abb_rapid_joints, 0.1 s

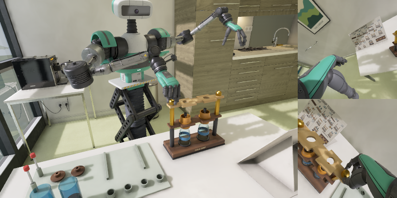R joints 72 47 -70 122 44 -91 73, 474 -113 1017, 0 0 -100, 100 -9 0, 10, tips 12 29 125, 19 64 125, 6 44 70, -10 40 62, -22 40 56. L joints 88 98 -56 103 93 -81 6, 410 489 1205, 0 0 -100, -100 1 0, 96, tips 15 12 123, 21 -106 124, 4 -106 125, -13 -107 122, -28 -104 102. Torso joints 307. Base. Camera 952 -597 1309, -74 55 -38, 62 79 -5
T_ROB_R: MoveAbsJ [72.2,46.8,-70.3,121.6,43.7,-90.6,72.9], vmax, fine, tool0;
T_ROB_R: g_MoveTo 9.8;
T_ROB_R: Set_thumb [11.9,29.0,125.1];
T_ROB_R: Set_index [19.1,64.1,125.4];
T_ROB_R: Set_middle [6.5,43.6,70.1];
T_ROB_R: Set_ring [-9.7,40.2,62.2];
T_ROB_R: Set_little [-22.0,40.1,55.9];
T_ROB_L: MoveAbsJ [88.0,97.6,-55.9,103.0,93.5,-80.9,6.3], vmax, fine, tool0;
T_ROB_L: g_MoveTo 96.0;
T_ROB_L: Set_thumb [15.1,12.0,123.1];
T_ROB_L: Set_index [21.1,-105.7,124.2];
T_ROB_L: Set_middle [4.0,-106.2,125.3];
T_ROB_L: Set_ring [-12.5,-106.9,121.6];
T_ROB_L: Set_little [-28.1,-104.4,102.2];
Set_torso [306.9];
Set_base [0.0,0.0,0.0];

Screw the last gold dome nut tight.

T_ROB_R: MoveAbsJ [72.3,46.8,-70.3,121.6,43.8,-90.7,72.9], vmax, fine, tool0;
T_ROB_R: g_MoveTo 0.0;
T_ROB_R: Set_thumb [18.9,39.1,121.1];
T_ROB_R: Set_index [16.4,55.7,122.4];
T_ROB_R: Set_middle [6.5,43.5,69.7];
T_ROB_R: Set_ring [-9.8,40.2,61.7];
T_ROB_R: Set_little [-21.8,40.1,55.5];
